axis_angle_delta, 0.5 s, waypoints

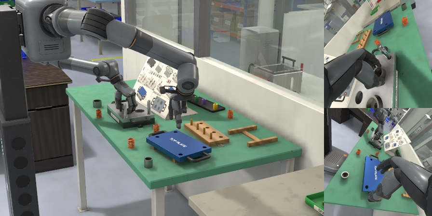R 415 -501 194, -1 0 -100, 26 97 0, 75, tips 17 1 124, 28 92 125, 6 92 124, -13 40 66. L 412 41 64, -1 -1 -100, -55 83 0, 33, tips 17 -21 123, 26 -70 125, 6 -70 125, -13 -42 57. Base. Camera -330 -2001 828, 39 86 -33, 91 -42 -1

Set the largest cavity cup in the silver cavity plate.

right position: 0.0 0.0 0.0; gripper: 7.5; thumb: 0.0 0.0 0.0; index: 0.0 0.0 0.0; middle: 0.0 0.0 0.0; ring: 0.0 0.0 -0.1
left position: 0.0 0.0 0.0; gripper: 5.3; thumb: 0.0 0.9 0.0; index: 0.1 -1.1 0.0; middle: 0.0 -1.1 0.0; ring: 0.0 0.1 0.5
base: 0.0 0.0 0.0
